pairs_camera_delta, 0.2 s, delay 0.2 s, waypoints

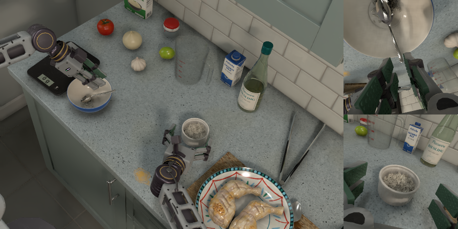R 62 71 1444, 35 -50 79, 92 35 -18, 112. L -243 -113 1470, 60 48 64, 2 -81 59, 22. Camera 1262, 7 -59 -80

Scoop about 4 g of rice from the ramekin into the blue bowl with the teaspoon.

R: position x=-8 y=+2 z=-38 rotation rx=+0.2 ry=-0.2 rz=+0.2 | L: position x=-10 y=-22 z=-29 rotation rx=+0.1 ry=+0.1 rz=+0.0
